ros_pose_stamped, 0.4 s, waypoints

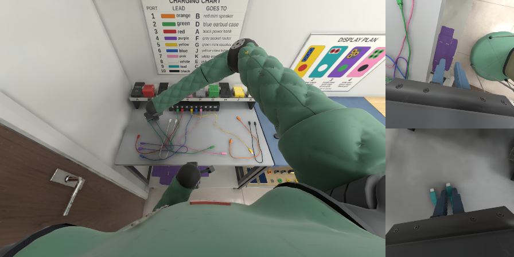R 778 160 816, 42 20 -89, 44 -90 0, 12. L 336 -60 845, 28 -18 -94, -95 10 -30, 21. Base. Head -9 54. Camera 132 -11 1549, 57 -10 -82, -16 -99 0
right_pose: {position: {x: 0.7776, y: 0.1601, z: 0.8155}, orientation: {x: -0.946, y: -0.217, z: -0.233, w: 0.055}}
right_gripper: {position: 0.0115}
left_pose: {position: {x: 0.3358, y: -0.0600, z: 0.8450}, orientation: {x: -0.651, y: 0.740, z: -0.162, w: 0.044}}
left_gripper: {position: 0.0210}
base: {forward: 0.0000, left: 0.0000, turn_left: 0.000}
head: {pan: -0.164, tilt: 0.948}

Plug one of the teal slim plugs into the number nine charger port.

right_pose: {position: {x: 0.7476, y: 0.1461, z: 0.9595}, orientation: {x: -0.954, y: -0.218, z: -0.201, w: 0.048}}
right_gripper: {position: 0.0000}
left_pose: {position: {x: 0.3360, y: -0.0601, z: 0.8448}, orientation: {x: -0.651, y: 0.740, z: -0.162, w: 0.045}}
